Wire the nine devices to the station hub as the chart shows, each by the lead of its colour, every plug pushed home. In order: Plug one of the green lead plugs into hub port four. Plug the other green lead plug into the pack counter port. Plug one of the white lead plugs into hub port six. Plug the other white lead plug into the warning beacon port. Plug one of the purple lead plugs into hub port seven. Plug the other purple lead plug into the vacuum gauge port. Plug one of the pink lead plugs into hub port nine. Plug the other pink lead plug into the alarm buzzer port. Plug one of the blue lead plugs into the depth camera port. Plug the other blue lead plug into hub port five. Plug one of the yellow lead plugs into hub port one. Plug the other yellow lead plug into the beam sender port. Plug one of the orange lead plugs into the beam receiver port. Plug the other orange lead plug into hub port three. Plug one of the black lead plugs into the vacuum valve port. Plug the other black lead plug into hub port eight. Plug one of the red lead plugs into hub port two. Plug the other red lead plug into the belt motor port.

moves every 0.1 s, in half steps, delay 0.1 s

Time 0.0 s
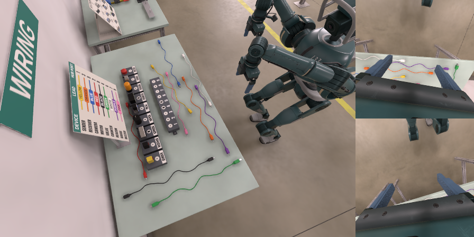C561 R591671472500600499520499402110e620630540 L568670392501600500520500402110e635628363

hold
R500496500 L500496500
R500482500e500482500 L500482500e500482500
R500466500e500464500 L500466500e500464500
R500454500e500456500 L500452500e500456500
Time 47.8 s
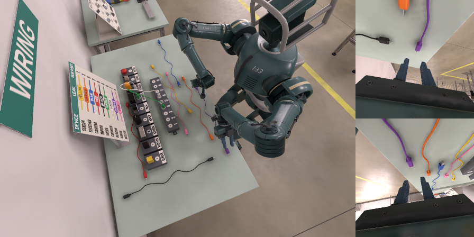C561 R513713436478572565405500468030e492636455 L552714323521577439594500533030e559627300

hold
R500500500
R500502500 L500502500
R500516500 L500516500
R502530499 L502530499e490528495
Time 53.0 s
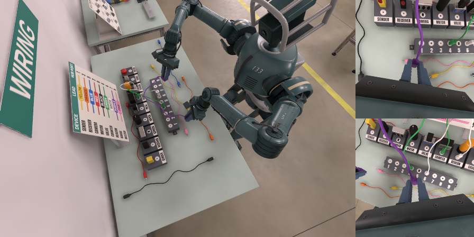C561 R464675408470589465425500566015e502630499 L494695358450586491482500598015e557626302

R480532488481522518500 L476490518494470524500
R484536490483520520500 L480492514494470524500
R486538493484520519500 L483494511491472523500
R488536492484520519500 L483494511490472522500
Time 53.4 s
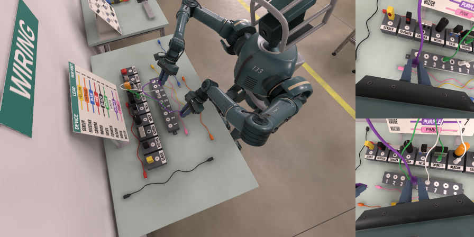C561 R459683405449577461438500579015e501634500 L489693361438573471458500591015e548626312

R489532493487518516500 L485494510491476518500
R492522494492512512500 L490496506493484514500e478496539
R496510495495506507500 L495498504496492508500
hold
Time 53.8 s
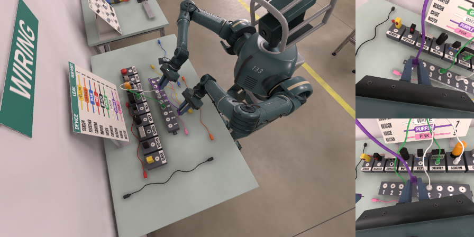C561 R457688404439569461446500584015e500638499 L486692363435564460447499585015e543625321

L500500500
R500500500
hold
hold
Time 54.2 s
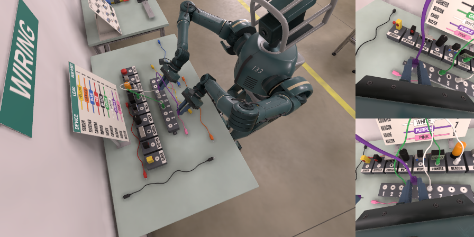C561 R457688404439569461446500584015e500638499 L486692363435564460447499585015e543625321

hold
hold
B500498498
B501492494
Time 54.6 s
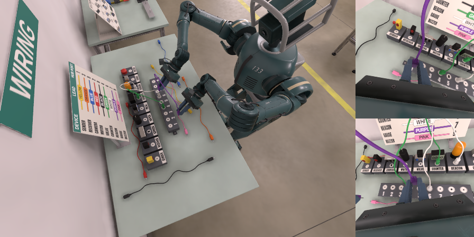C561 R457688404439569461446500584015e500638499 L486692363435565460447499585015e543625321

B502485488
B502479483
B502474479
R501500502 B502470476
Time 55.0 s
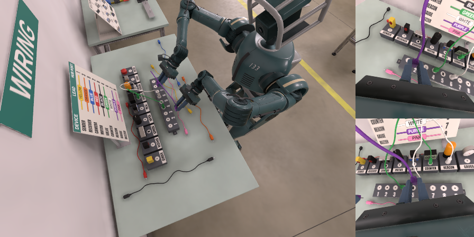C561 R454688416437569463450500586015e500638512 L481692374434565462450499587015e535625332

B502467474
B503466473
B503466472
B503467473
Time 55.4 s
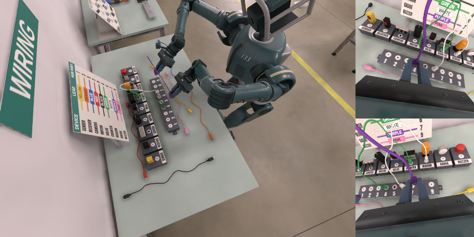C561 R449688441435569468457500590015e503638533 L473692397431565468457499590015e522625351

B502469475
B502473478
B502478482
B502483486
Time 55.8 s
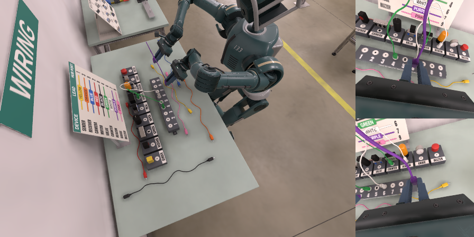C561 R446688466432569474464500593015e506638550 L466692420428565473465500593015e513625367

B501489491
hold
hold
hold
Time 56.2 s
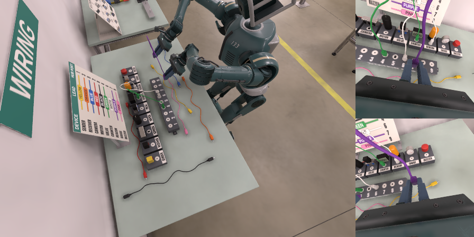C561 R446688471432569475465500594015e507638554 L465692424428564474466500594015e511625371

hold
hold
hold
hold
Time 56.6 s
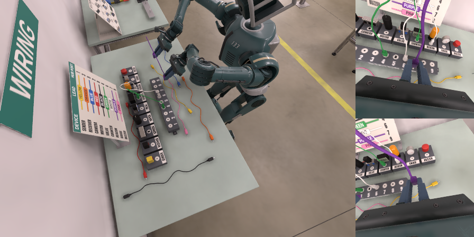C561 R446688470432569475465500594015e507638554 L465692424428565474466499594015e511625371

hold
hold
R479500491 L496500498
R456500482 L490502498
R436500473 L485504494
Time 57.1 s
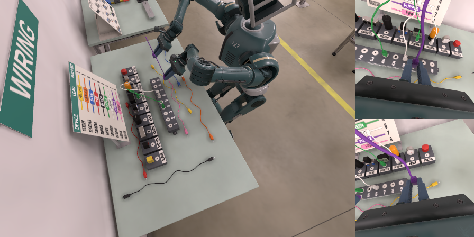C561 R443688469432569475466500594015e505639551 L464692424428564474466500594015e511626371

R423500468500500503500e466498450 L482506494
R415506465e462498440 L479508494498500501500
R415512465 L478512492
R416524466 L475518495
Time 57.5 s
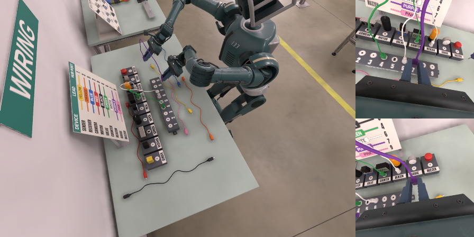C561 R423689462432568475466500594015e497639539 L459694422428564474466500594015e511627370

R422538469 L471526496
R430552473 L466536494
R439558478 L466542494
R453552482 L471538493
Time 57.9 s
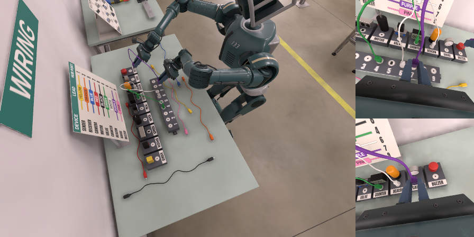C561 R409698456432569475466500594015e491646527 L453700421428564474466500594015e509633371

R466542487 L476532494
R484524493 L486518496
Re499496493
hold
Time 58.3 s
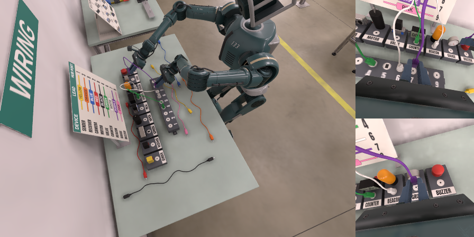C561 R403705454431568475466500594015e489650521 L449706420428564474466500594015e508636371

L502498499500498500500
hold
hold
hold
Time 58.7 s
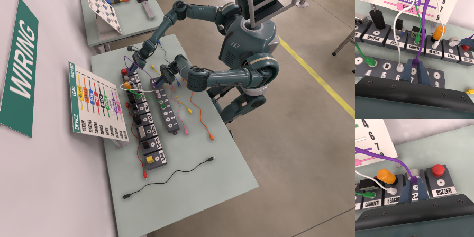C561 R403705454431568475466500594015e489649521 L449706420428564473465500594015e508636371

hold
hold
R500510500 L500512503e498498507
R502522496 L500522506
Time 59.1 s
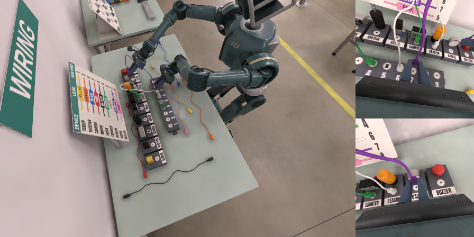C561 R403705454431568475466500594015e489649521 L449706420428564473465500594015e508636372

R503532495502500499500 L499530508499500498500
R503534495 L499532508500500497500
R502526496 L500528506500500497500
R502520499 L500522503
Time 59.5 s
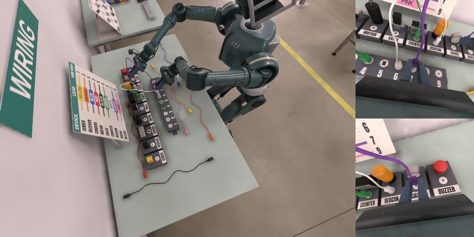C561 R403712453432569475466499594015e489653520 L449713422429565473465501594015e506640375

R500516500 L500518503
R500516500 L501516502
R502518499 L500516500
R500522500 L498520501
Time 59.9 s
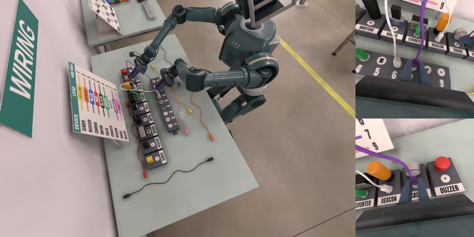C561 R404715453431568475466499594015e489655519 L449716422429565473465501594015e506642376

R498526501500500497500 L498524501
R500528500 L498526501
R500530500 L498530501
R498532501 L498532501
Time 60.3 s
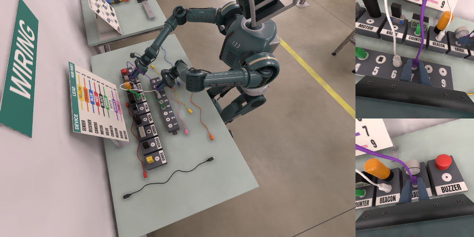C561 R404717453431568475466499594015e489656519 L449718422428564472465501594015e505645376

R498532501
hold
hold
R498514501 L498516501
R498506501 L498506501
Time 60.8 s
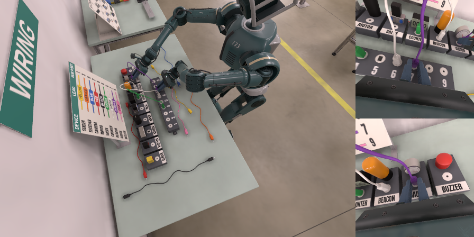C561 R404718453431568475466500594015e489657519 L449719422428563472465501594015e505645376

R498502501 L498502501
R498500501502500499515 L498502501502502496515
hold
hold
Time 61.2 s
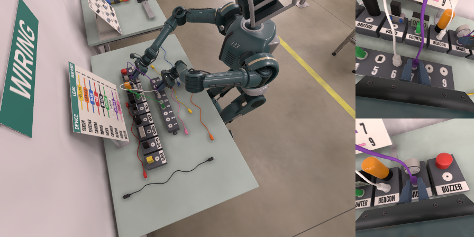C561 R404718453432569475465499594022e489656519 L449719422429565473466501594021e505644376

L500498500500500500500
hold
hold
hold
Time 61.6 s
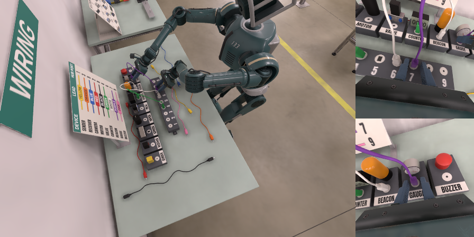C561 R404718453432569476465499594030e489656519 L449719422429565473466501594030e505644376

R518484506 L517484504e501486504
R537464513 L536468512e504470502
R554442520 L551452517
R566436525e519452560 L557446518
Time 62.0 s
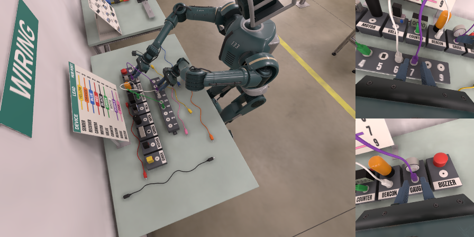C561 R411711455432569476465499594030e490652526 L456712425429565473466501594030e506639376

R576436528 L554450514
R581442531 L546458511
R587454534 L532468507
R592462535500500497500e537478563 L525472502
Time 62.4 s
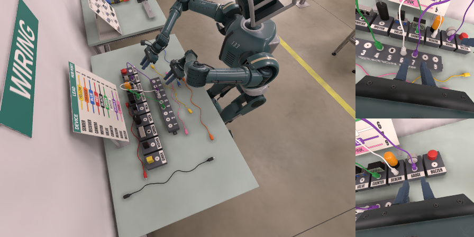C561 R428698462431569475465499594030e497644541 L466703427429565473466501594030e508633376

R591474533500496494500e538478554 L526478494502504496500
R587482529504492492500 L531482481504508492500
R576492522507486486500 L541486465506514485500
R571498516509480479500 L551488452505520478500e542476410
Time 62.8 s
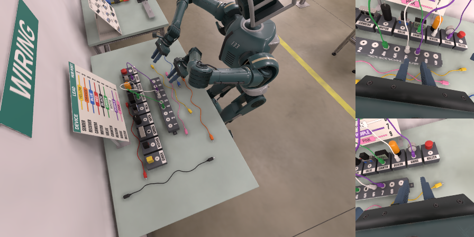C561 R447694468437573473460499592030e505640552 L473699423432570479472501596030e511629367

R567502514510476478500 L556488442505522475500e555478398
R564506514512476477500 L559490440506524474500e567486394
R560508512513474478500 L559492440505524472500
R557506509513474478500 L556494439502526472500
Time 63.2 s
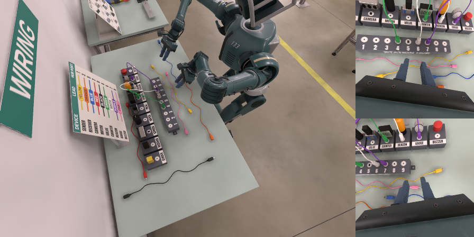C561 R461695471455584470444500583030e510637557 L486696411445583494489500599030e525626344

R543506508514476480500 L544496447501528473500
R528508505516476481500 L531502453499528474500
R511510501517478483500 L516508457498528476500
R502512499517478483500 L505512462496530477503
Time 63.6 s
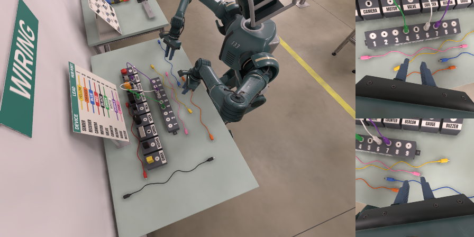C561 R467696472472592473430500571030e509636555 L493696400461592505511499599030e540629330

R497512497517478483500 L500512463495532478500
R495512497518480485500 L502512465492532478500
R495512497518480487500 L502514465492530478500
R495512497518480487500 L502514465490530479500
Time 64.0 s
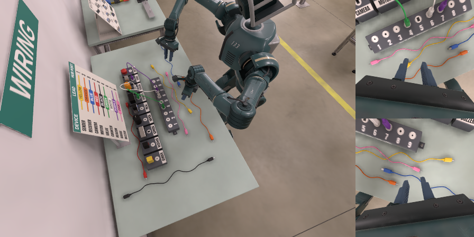C561 R467699471489598484418500557030e503635548 L494700392481598508536500593033e544632326

R495512497518480487500e475490455 L501512467490532482500
R495512497519478489500 L501512467489532481500e494496505
R495510497521478490500 L502514465489532481500
R496512498521480490500 L501512467487530482503
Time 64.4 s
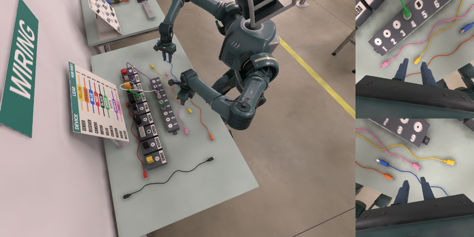C561 R466701470498600496411500545030e498633539 L494702385495600504555500584033e543632326

R497512497522480492500 L503512466486530483500
R496512495522478492500 L503512466484532484500
R495512497522478492500 L503512466484532484500
R496512498523478493500 L501514467483530486500
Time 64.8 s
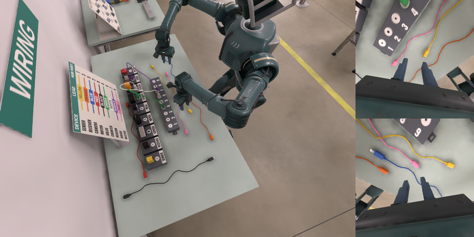C561 R465704469504599513405500530030e494633528 L495704378507600493573500568036e540633328

R496512498522480495500 L501514467483530486500
R496512495523480496500 L503512466481532487500
R496512495523478496500 L501512467480530488500
R495512497523478496500 L503512466480530488503
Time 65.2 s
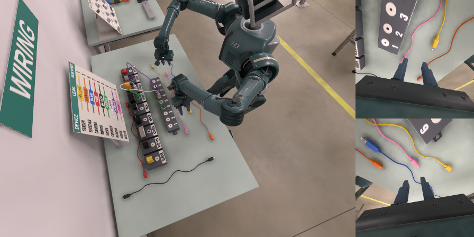C561 R464707469505595531401500514030e491634517 L495707371513596477587500549036e536633331

R495510497523478499500 L501512467479530491500
R497512497523478499500 L501512467481530493500e491490511
R497512497521480500500 L503512466479532494500e492492509
R495512497523480502500 L501512467478532495500
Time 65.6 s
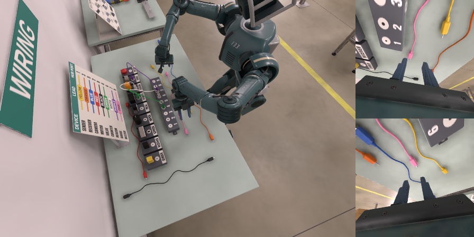C561 R463709468499588547400500498030e489635507 L496710363511591460596500527039e534632333

R495512497524478503500 L501512467478530495500
R496510495523478502500 L503512466479530497500
R497510497521478503500 L504512468477530498500e500512494
R497512497521480506500 L504512471479528500500e502520490
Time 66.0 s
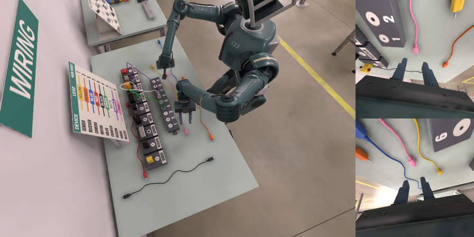C561 R462711467489579560402500482030e489636498 L496713356502582443600500504039e533633333

R497510497518484506500 L502510475484524500500e507516489
R497506497513488502500 L502508480487518500500
R499504498507492502500 L501504489493510501500
hold
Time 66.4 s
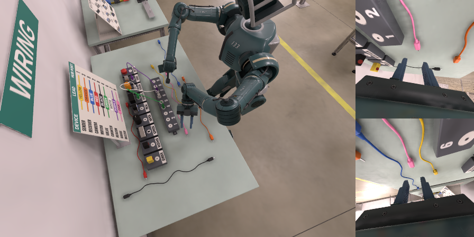C561 R462713467481572567404500473030e490637493 L497714352494577436600500490039e534635332

hold
hold
R501512502 L500512503
R501524502 L500526503500500500496
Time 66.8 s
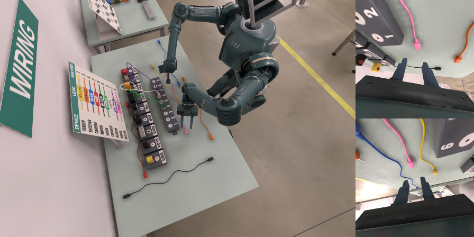C561 R462714467480572567404499472030e489638493 L497715352494577436600500490039e534636332

R500534500 L501534502
R502536499500502500500 L501536502e492530499
R502532499 L501532502e495532497
R500528500 L500530500e494528500
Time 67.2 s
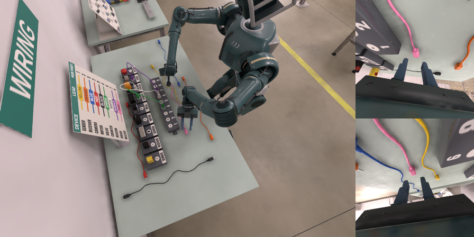C561 R462721467481572567404500473030e489643491 L497722352494577436600500490035e532641332

R500524500 L500526500e494522502
R500522500 L500522500
R500516500 L500516500
R500510500 L500510500
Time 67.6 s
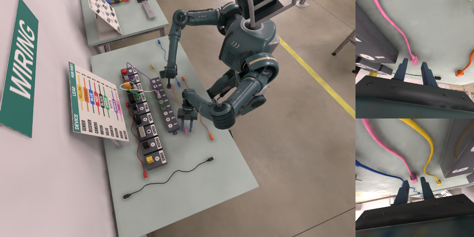C561 R462726467481572567404500473030e489646490 L497727352494577436600500490035e531645332

hold
R500502500
R500500500500500500470 L500500500500500500465
hold
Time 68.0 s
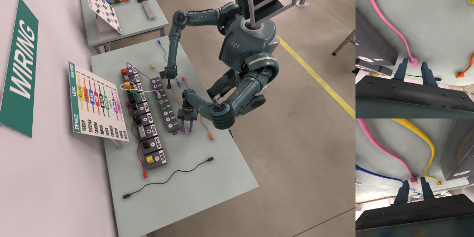C561 R462727467481572567404500473023e489646490 L497728352494577436600500490030e531645332

hold
hold
hold
hold
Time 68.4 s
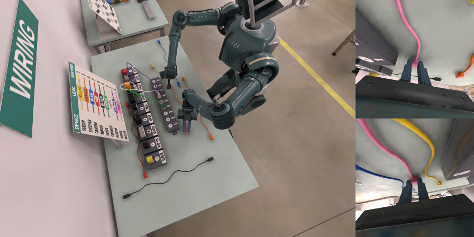C561 R462727467481572567404500473015e489646490 L497728352494577436600500490015e531645332

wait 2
R501480502499500498500 L500480506
R501460504496502498500 L499460511503496500500
R501450510492508496500 L496450529510488499500
R500450516486514496500 L494450549514482498500
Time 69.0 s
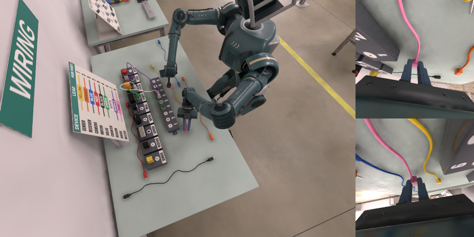C561 R462721467482574565403500474015e489641494 L497722354495578438600500492015e531642332

R500456521482520497500 L490458566517476499500
R501464526481522496500 L489466577521472500500
R501468526479522497500 L490470582523470502500
R501468526477522498500 L490470582524470503500e476488528
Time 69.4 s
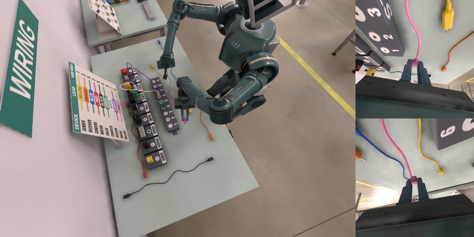C561 R462712472493582556401500489015e489635507 L495713369506586449599500511015e526640338

R502468527477522498500 L489472580525470505500
R501466526476522499500e515478564 L488470581524470506500
R501468526477522501500e517480564 L490470582522470508500
R501468526477522501500e519486563 L490470582523472509500
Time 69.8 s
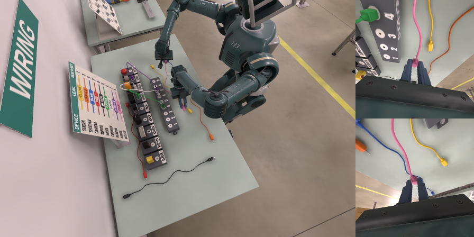C561 R462705478502591541400499505015e492631521 L492707387512594467594500534015e522637343

R501468526477522501500 L488472578522472510500
R499470524479522502500 L488472576522470510500
R494474521478522505500 L486476567520470512500
R492480515478522505500 L482482557519470513500
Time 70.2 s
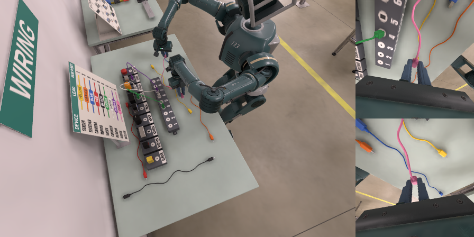C561 R462698483505597524402500522015e497629534 L489700404510598485584500554015e519636347

R486486512478522505500 L479488544520470514500
R482490507477522507500 L477492532519472516500
R481494506478522508500 L476494528517472517500
R480494504479522510500 L476494528517470517500
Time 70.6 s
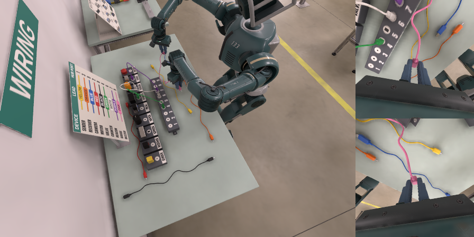C561 R459695486503600506407500538015e501631543 L485698413500600499570500571015e519637347

R481492503479522510500 L476494528515470518500e505492496
R481492503479522512500 L476492528514472520500
R483494504479522512500 L475492529511472519500
R481494506479522512500 L475494529511470519500
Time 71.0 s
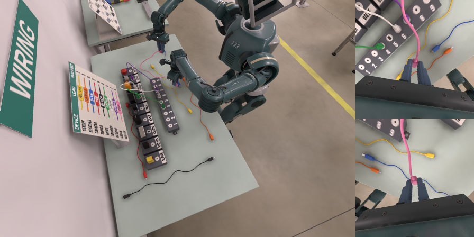C561 R455694487494599491415500553015e505633550 L480697419485599509552500585015e519635347

R480494504480522514500 L476494528512470521500
R481492503483520514500 L476494528510472521500
R481492503483520514500 L476494528508472522500
R481494506482522515500 L476494528507470523500
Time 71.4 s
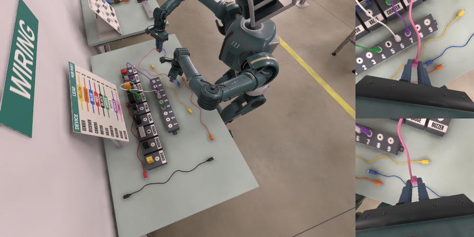C561 R451692487482596479425500566015e510635556 L474695425468594511532500595015e517634350

R483494504483522517500 L476492531507470523500
R483494504486522517500 L478494529504470523500
R481494503486522517500e518504519 L476494528504470523500
R481494503486522517500e519500516 L476494528502472521500
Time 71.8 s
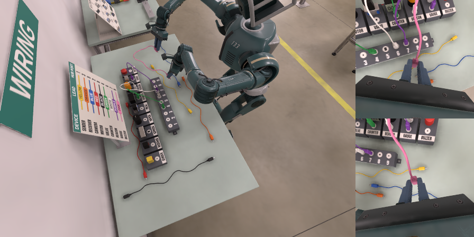C561 R447691488465590472437500578015e514637561 L469694431450587504509500600015e513633359

R481492503486522520500 L476494531501470523500
R481492506488522520500 L476494531499470524500e477494569
R481494506488520520500 L476494531497470524500e480490572
R481494503488520520500 L476496528497470521500
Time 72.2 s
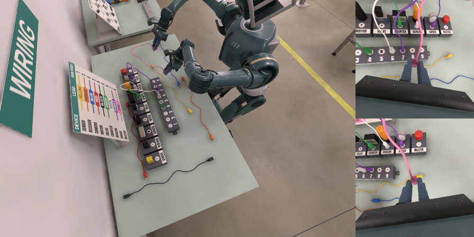C561 R443689489448580471451500587015e517638564 L463693438436576492487500599015e508632373

R476496499490520519500 L477496525496472519500
R465494493493518516500 L477496522494476518500
R445496484495512512500 L476498515496484514500
R425498477496508508500 L477502507498492507500
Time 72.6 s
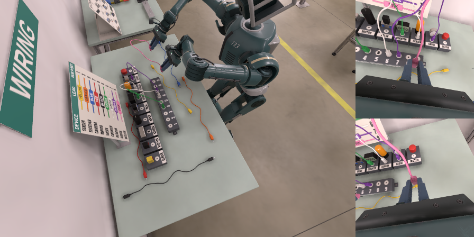C561 R436688489434571474463500593015e514639562 L458692443429566476468500595015e506633387

R413502469 L476506499500496503500
R407506464e443492433 L475508498
R405520465 L472514498
R411532466 L467524499
